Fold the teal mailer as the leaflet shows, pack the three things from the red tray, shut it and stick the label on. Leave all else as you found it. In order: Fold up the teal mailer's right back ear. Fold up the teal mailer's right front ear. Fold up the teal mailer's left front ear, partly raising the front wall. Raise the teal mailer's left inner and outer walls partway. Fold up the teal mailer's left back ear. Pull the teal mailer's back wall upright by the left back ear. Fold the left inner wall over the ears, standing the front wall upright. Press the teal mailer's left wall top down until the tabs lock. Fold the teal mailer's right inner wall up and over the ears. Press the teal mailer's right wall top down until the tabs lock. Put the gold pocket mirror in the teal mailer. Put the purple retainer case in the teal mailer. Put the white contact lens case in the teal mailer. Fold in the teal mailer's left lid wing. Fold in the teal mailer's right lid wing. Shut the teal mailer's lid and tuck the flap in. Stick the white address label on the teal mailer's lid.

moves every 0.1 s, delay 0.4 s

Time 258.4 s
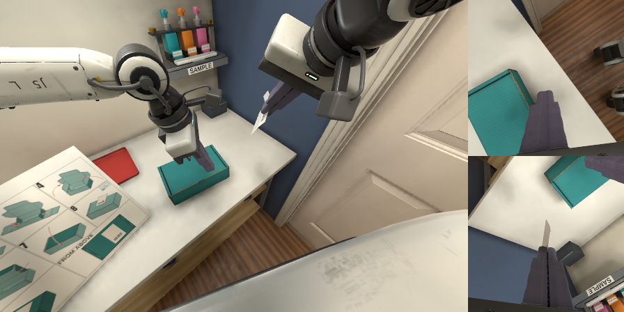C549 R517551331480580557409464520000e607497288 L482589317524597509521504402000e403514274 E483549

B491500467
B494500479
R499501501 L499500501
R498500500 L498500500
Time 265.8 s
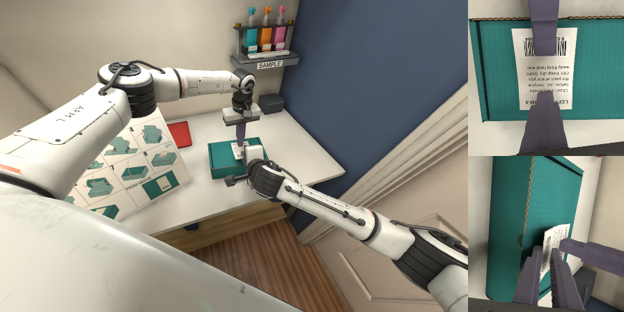C549 R508617355486557581490418556013e583580262 L505620373500600500405500470000e447538328 E521549

R505487476e510508488
R508481465e517503488
R508477459e518500488 L500506500
R509475456e517499489 L500498498
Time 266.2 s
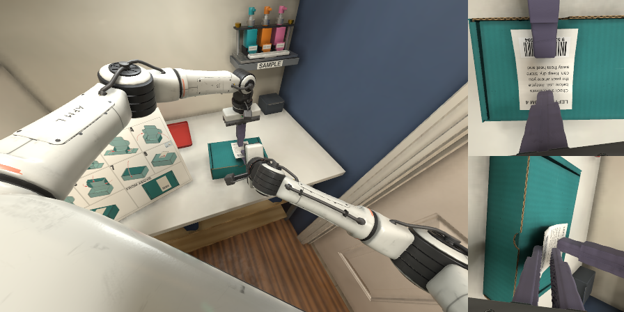C549 R508615355486558581490418557013e582583261 L505620373500600500405500470000e447538328 E521549

R509473456e515498491 L501489494
R507466462e509494499 L503488483
R509461470500501500537e507489504 L505495473
R525471482e521486494 L503506480
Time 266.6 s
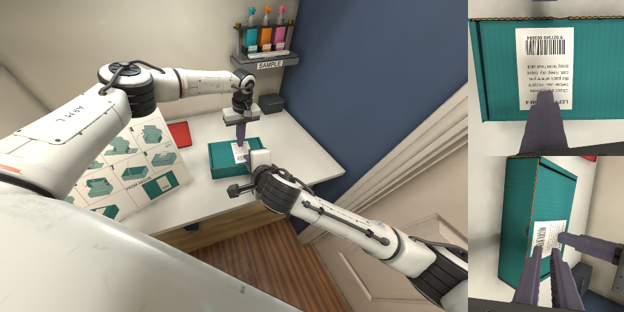C549 R511606338485557581490418556013e590583255 L505620373500600500405500470000e447538328 E521549

R543483492e537485477 L501512492
R551488497e543483467 L501513498
R551489497e542481461 L501510500
R550490496e539478457 L500508500
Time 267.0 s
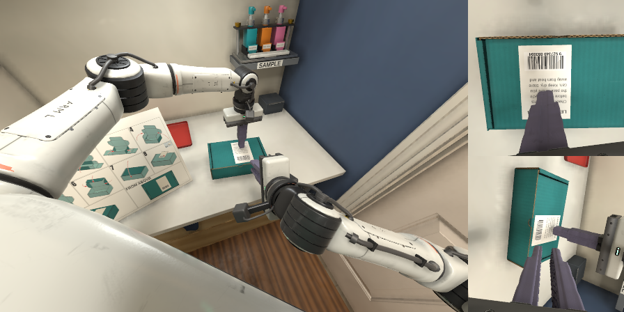C549 R516591322485557581490418556013e597579253 L507617364500600500405500470000e443535328 E521549

R547491498 L500507500
R529494500 L501497498
R509498500 L501487494
R500500500 L503482483
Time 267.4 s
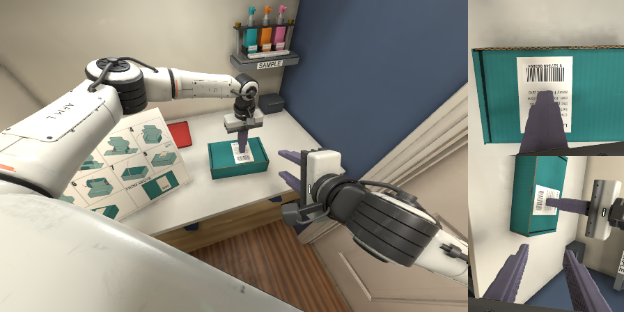C549 R538585320486557581490418556050e615571236 L507621364500600501405500469000e443537328 E521549

L505488473e492486499
L504505480e495496499
L501519492
L500520498
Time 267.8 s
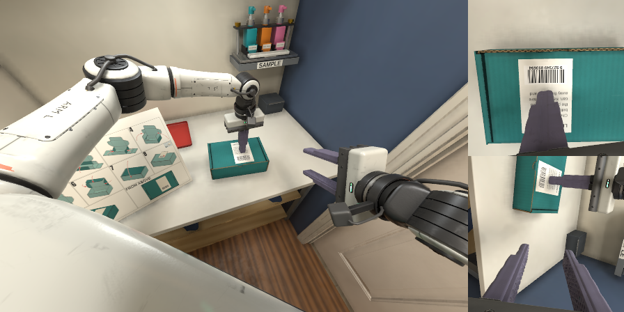C549 R548583319485557581490418557050e620567229 L507617361500600500405500470000e441533327 E521549

L501513500
L500509500
L500506500
L500494500
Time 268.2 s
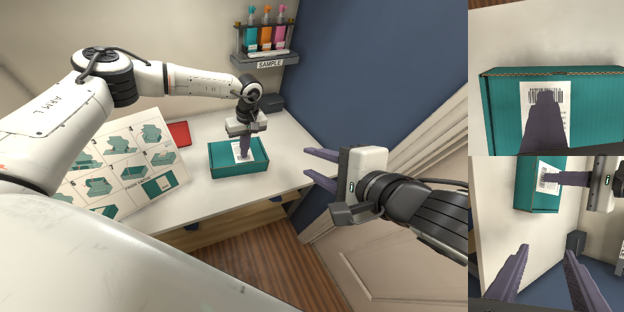C549 R548582319486557581490418557050e620566229 L508619354500600500405500470000e441533328 E521549

L499479499499500499540
L492466498500500499540
L484463496500500500540
L481464497500500500540
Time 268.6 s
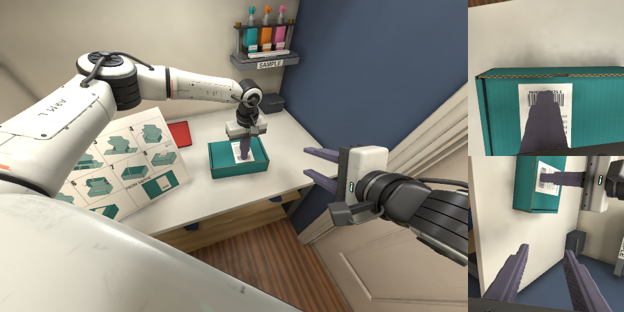C549 R548583319486557581490418557050e620567229 L508620354499600500405500469000e441533328 E521549

L481464497500500500535
L481464496
L481464496e483481494
L481464496
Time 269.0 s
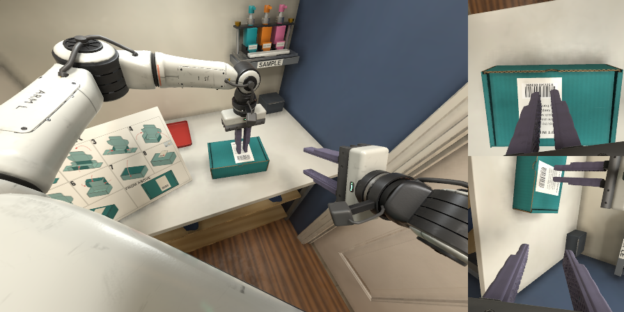C549 R548582319486557581490418557050e620567229 L504606353500600500405500469036e432526327 E521549

L482467496
L489481497
L497494500
hold
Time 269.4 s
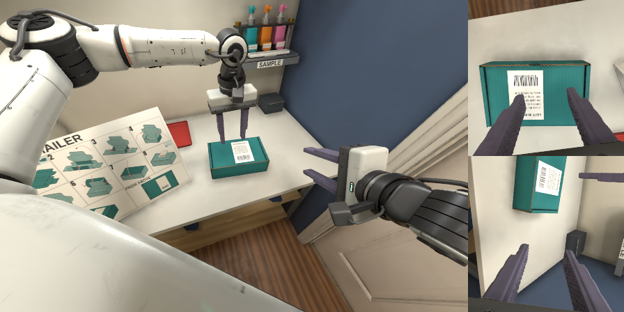C549 R548583319486557581490418556050e620567229 L495590351501600501405501469060e423518324 E521549

hold
hold
hold
hold
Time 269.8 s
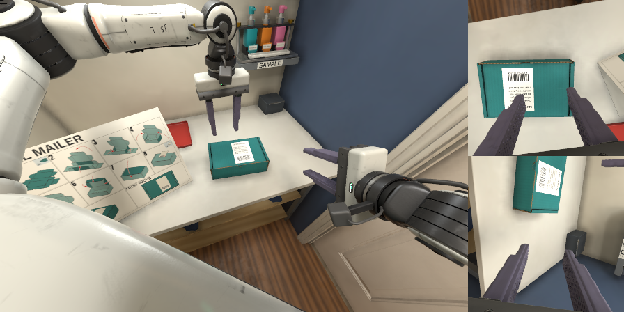C549 R548583319486557581490418557050e620567229 L491583351500600501405501470060e421517323 E521549

hold
hold
hold
hold
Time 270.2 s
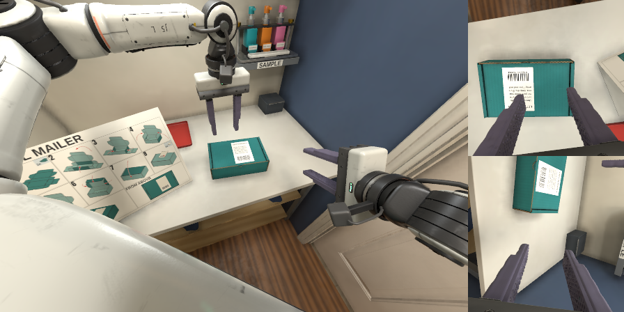C549 R548583319486557581490418557050e620567229 L491583351500600500405500469060e421517323 E521549

hold
hold
hold
hold
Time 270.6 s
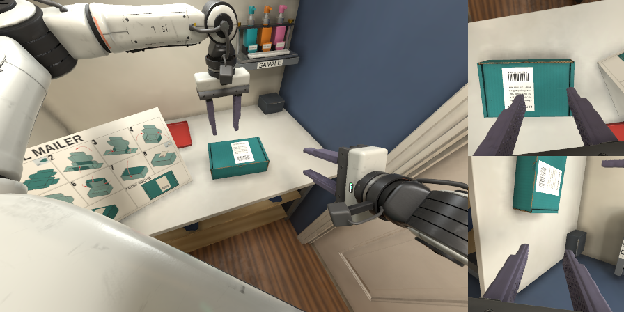C549 R548583319486557581490418557050e620567229 L491583351500600500405500469060e421517323 E521549

done
